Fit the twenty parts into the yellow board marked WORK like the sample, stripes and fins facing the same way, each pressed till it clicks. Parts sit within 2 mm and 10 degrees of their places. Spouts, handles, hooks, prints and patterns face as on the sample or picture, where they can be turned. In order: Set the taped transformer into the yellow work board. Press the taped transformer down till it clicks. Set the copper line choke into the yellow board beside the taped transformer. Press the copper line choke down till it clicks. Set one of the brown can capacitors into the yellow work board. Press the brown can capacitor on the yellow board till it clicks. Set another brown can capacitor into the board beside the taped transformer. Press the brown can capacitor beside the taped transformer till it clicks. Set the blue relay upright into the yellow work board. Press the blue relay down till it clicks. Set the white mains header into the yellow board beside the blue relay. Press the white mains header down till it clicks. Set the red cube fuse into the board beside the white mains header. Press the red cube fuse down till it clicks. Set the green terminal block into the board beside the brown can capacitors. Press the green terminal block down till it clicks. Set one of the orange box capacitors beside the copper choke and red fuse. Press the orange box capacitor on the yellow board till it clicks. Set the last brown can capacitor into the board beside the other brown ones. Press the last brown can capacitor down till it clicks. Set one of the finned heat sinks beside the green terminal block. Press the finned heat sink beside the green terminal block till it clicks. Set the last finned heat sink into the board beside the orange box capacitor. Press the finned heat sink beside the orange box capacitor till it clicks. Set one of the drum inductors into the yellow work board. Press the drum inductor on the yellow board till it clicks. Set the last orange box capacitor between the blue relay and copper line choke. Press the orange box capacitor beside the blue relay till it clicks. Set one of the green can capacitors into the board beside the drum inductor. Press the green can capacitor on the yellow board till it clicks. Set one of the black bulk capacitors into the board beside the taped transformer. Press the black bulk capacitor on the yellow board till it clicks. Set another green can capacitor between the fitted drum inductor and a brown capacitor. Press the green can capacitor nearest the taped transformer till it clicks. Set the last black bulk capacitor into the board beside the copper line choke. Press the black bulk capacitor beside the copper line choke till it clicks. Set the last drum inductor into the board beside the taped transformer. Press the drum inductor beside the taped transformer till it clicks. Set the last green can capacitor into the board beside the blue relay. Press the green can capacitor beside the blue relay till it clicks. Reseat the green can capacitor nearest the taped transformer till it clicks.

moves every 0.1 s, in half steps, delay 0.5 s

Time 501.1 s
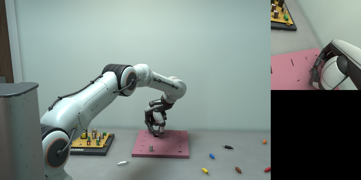C513 R524645616504600505451497587000t525550656i526579657m509563594r485559584l469558576e486552504

R519498432498524501500
R519498432497524500500
R520498431497526500500
R519498432500526500500
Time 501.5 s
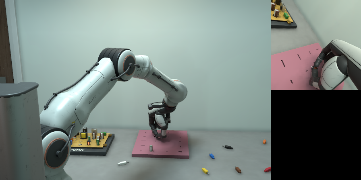C513 R527645604504600505464497593000t525550656i526579657m509563594r485559584l469558576e485538497

R519500432500524500500
R519498435497522500500
R516498442497520500500
R515498446497520500500
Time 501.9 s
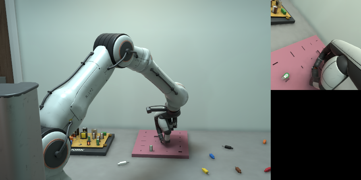C513 R532645589504600504483497598000t524550656i526579657m509563594r485559584l469558576e484527488

R514500449497518500500
R512498456500514500500
R509498464500512500500
R506498469497510500500
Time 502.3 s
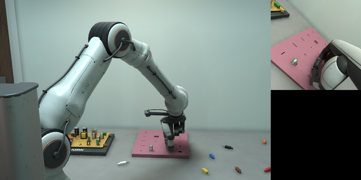C513 R536645576505600504501496600000t524550656i526579657m509563594r485559584l469558576e482519480

R505498481497506500500
R503500487500504500500
R500500494500502500500
R497498497
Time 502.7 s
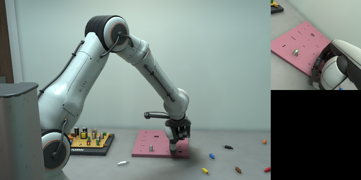C513 R540645566505600503513496599000t524550656i526579657m509563594r485559584l469558576e481515475

hold
hold
R500498500
R500500503
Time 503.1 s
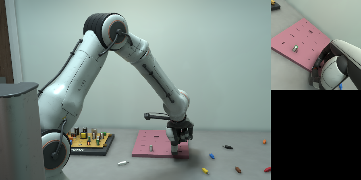C513 R540645563505600502516497599000t524550656i526579657m509563594r485559584l469558576e480514474

hold
R499502498
R499502498
R499502498
hold
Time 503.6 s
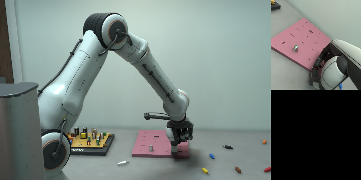C513 R540645563505600502516497599000t524550656i526579657m509563594r485559584l469558576e480515474

hold
R499498498
hold
Rt500503498i500497499
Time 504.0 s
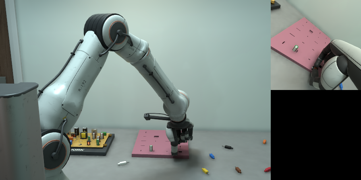C513 R540646563505600502516497599000t524550656i526579657m509563594r485559584l469558576e481515475

Rt500501499i500499499
Rt500499500i500501500
hold
Rt500497500i500502500
Rt500495500i499506500m500500503r500499502l500499502
Rt500493499i499510499m500498505r500498504l501498505
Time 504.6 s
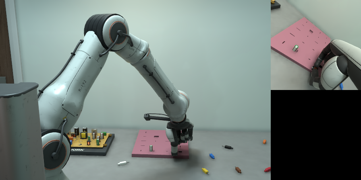C513 R540646563505600502516497599000t524550655i526580658m509563594r485559584l469558576e481515475

Rt500496499m500498506r501497505l501498505
Rm500498506r500498504l501499505
Rm499501506r500500503l501499503
Rm499501505r500500503l500500503
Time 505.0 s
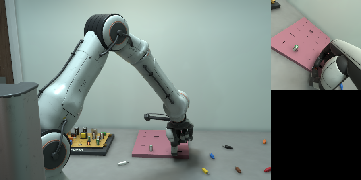C513 R540646563505600502516497599004t524547655i526582657m509563594r486559584l469558576e481515475

Rm500501503r500500503
Ri500499500r500500502
Rr500501502l501500501
hold
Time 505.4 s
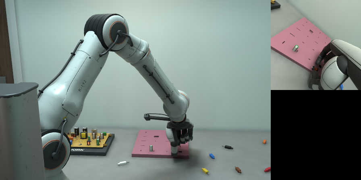C513 R540646563505600502516497599011t524543654i525590656m509561602r486556590l470556582e481515475

hold
hold
hold
hold
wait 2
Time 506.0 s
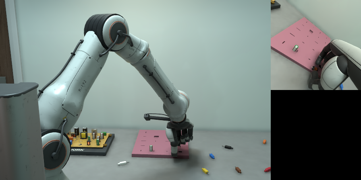C513 R540646563505600502516497599012t524543654i525590657m509561605r486557593l470556585e481515475

hold
R499490498
R499480498
R499468498
R499456498
R499446498
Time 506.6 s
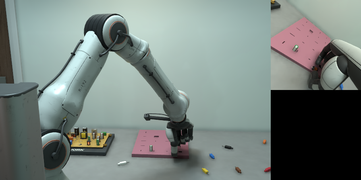C513 R540646563505600502516497599012t524543654i525590657m509561605r486557594l470556585e481515475

R499444498
R499454498
R499468498
R499484498
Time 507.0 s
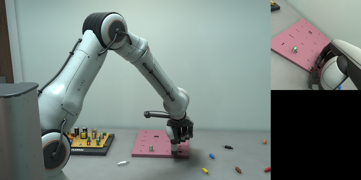C513 R540641563505600502516497599012t524543654i525590657m509561605r486557594l470556585e479513473

R499494498
hold
hold
Rt506511505i502494502m498499493r499499494l500499495
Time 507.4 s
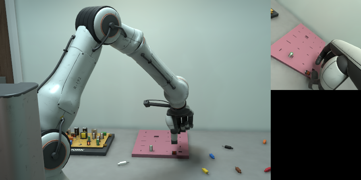C513 R540631563505600502516497599012t524543654i525590657m509561605r486557594l470556585e475509469

Rt506510505
Rt506511504i502494502m499499493r500499494
Rt504508502i502494501m500498494r500498495l501499496
Rt503505502i502494501m500498495r500498495l501499497
Rt502502503i502494501m500498495
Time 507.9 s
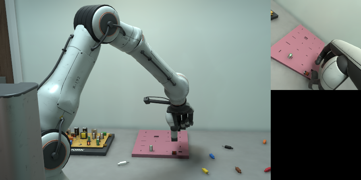C513 R540630563505600502516497599011t524543654i525590657m509561605r486557593l470556585e475509469

Rt501499504i501494501m500498497
Rt501498504i501494501
Rt500498503i500494500m500499499
Rt500498503i500494500
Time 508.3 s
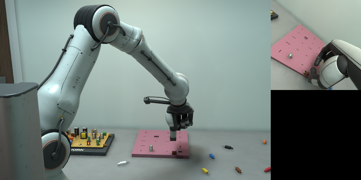C513 R540630563505600502516497599000t532556660i528582659m508560595r486555586l470554578e475509469

Rt500498503i500496501
Ri500498502
R500496497501500502500t500499502i500501502
R506488492505500509500t500499502i500502503
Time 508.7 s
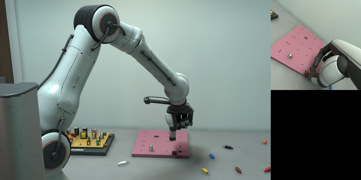C513 R540630563505600502516497599000t533555665i530575661m508557591r486554584l470554577e475509469

R514482486508500519500t500499502i500502503
R526488475514500535500t500499502i500502503
R536502468521500550500t499498502i500503503
R542512462526498556500i500503503
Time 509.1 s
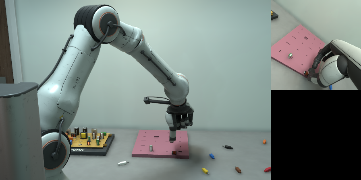C513 R540630563505600502516497599000t533552668i530571663m508557591r486554584l470554577e475509469

R542518462526496556500t498498502i500503503
R539524465524494553500t498496503i500503503
R536530465525494552500t498495504i500503503
R531534469523494549500t499494504i500504503
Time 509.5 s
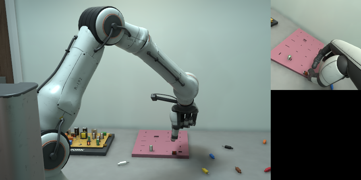C513 R543627560486599510517493598000t533551671i530574667m508557591r486553584l470554577e485514468

R525536474519494541500i500504502
R514534483513496528500i500504503
R505526491506498513500t500499500i500504502
R500512497i500503502
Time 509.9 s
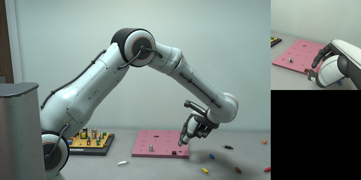C513 R550631554448582525518482597000t530547674i530579671m508557591r486553584l470554577e507534467

R499502498501500502500i500504502
hold
Ri500503502
Rt500507500i500504501
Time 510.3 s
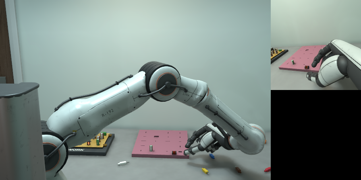C513 R554637549429563531520475595007t530542677i530584675m508557591r486553584l470554577e517552467

Rt500511500
Ri500502500
hold
hold
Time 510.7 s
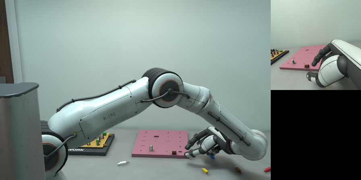C513 R554638549428562531520475595009t530542677i530589677m508557591r486553584l470554577e518553467

hold
hold
hold
hold
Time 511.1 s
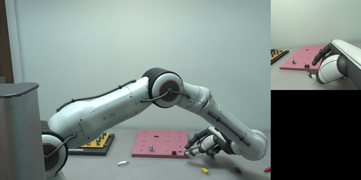C513 R554638549428562531520475595000t530553677i530592678m508557591r486553584l470554577e518553467

hold
R478502521500496497500
R458506543499494493500
R446508553499492493500
R452510548499492493500
R470516530
R489522509
R499520498
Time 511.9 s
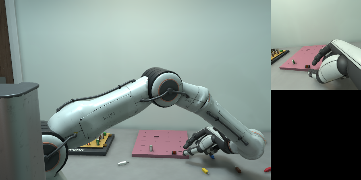C513 R550639554428563530517475595000t530553677i530592678m508557591r486553584l470554577e516552470

R500512500
hold
R499500498
hold
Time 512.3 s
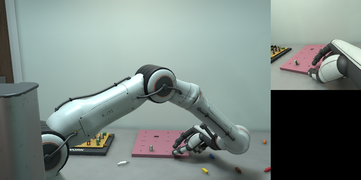C513 R544643561429566526513475596000t530553677i530592678m508557591r486553584l470554577e514553474

hold
R498498501
R498500501
hold
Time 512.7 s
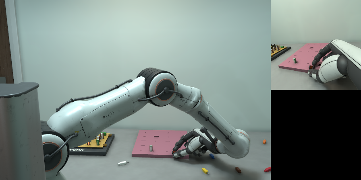C513 R544646561429565527513475596000t530553677i530592678m508557591r486553584l470554577e514554474

R497498500
hold
hold
hold
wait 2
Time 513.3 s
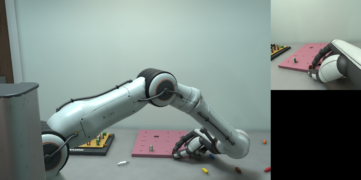C513 R544646561429565527513475596000t530553677i530591678m508557591r486553584l470554577e514555475

Ri500498500
hold
Ri500498500
Ri500498500
Ri500498500
Ri500498500
Ri500498500
Ri500498500
Ri500498500
Rt501501500i501498500
Rt501502499i501498500
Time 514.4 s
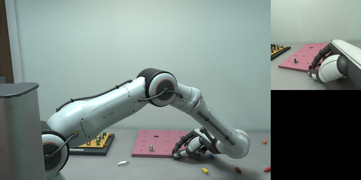C513 R544646561429565527513475596000t530553677i530588678m508557591r486553584l470554577e514555475

Rt501503499i501498500
Ri500497500
Ri499497499
Ri499497500
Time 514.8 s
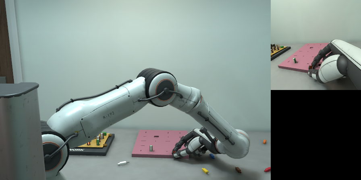C513 R544646561429565527513475596000t530553677i530587678m508557591r486553584l470554577e514555475

Rt501503499i499497499
Ri499497500
Ri499495499
hold
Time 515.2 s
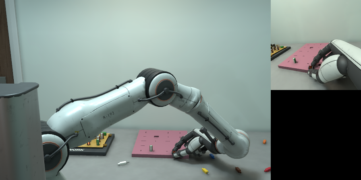C513 R544646561429565527513475596000t531553677i531586679m508557591r486553584l470554577e514555475

Rt501503500
hold
hold
hold
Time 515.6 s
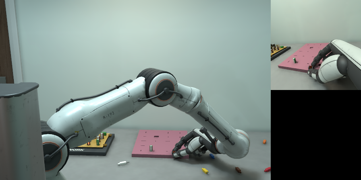C513 R544646561429565527513475596000t531553677i530586679m508557591r486553584l470554577e514555475

hold
hold
hold
hold
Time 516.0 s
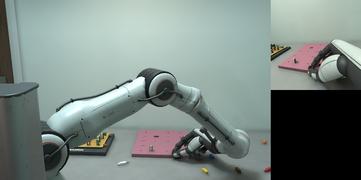C513 R544646561429565527513475596000t532553677i530586679m508557591r486553584l470554577e514555475

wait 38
R499496498
R499494498
R499490498
R497486497
R497478497
R497474500
R497482500
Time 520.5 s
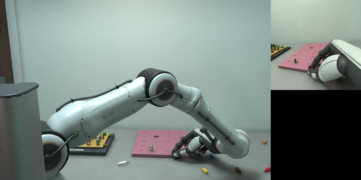C513 R544645561429565527513475596000t532553678i529585679m508557591r486553584l470554577e514554475

hold
R499498498
hold
hold
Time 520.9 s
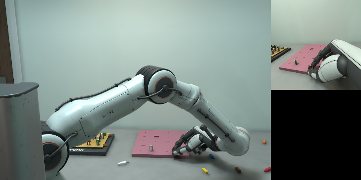C513 R544642561430566527513475596000t532553678i529585679m508557591r486553584l470554577e513552474

hold
hold
hold
hold
hold
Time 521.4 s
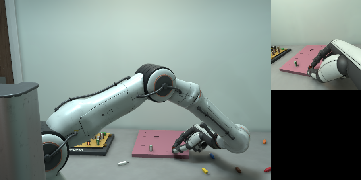C513 R544641561429566527513475596000t532553678i529585679m508557591r486553584l470554577e513551474

hold
hold
hold
R497488500496506485500
R495478504490512472500
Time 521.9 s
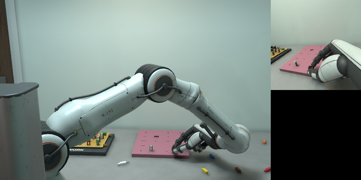C513 R544641561429565527513475596000t532553678i529585679m508557591r486553584l470554577e513551474

R492472506486518462500
R492482506484522453500
R492484506480524449500
R489486509478524446500
R489488509477522444500
R491492511476520447500
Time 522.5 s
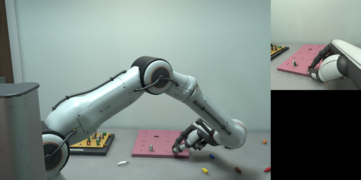C513 R544639562440575528516477596000t532553678i529585679m508557591r486553584l470554577e506537473

R492492512475520448500
R490494513472520448500
R492494509477514460500
R495496507487508475500
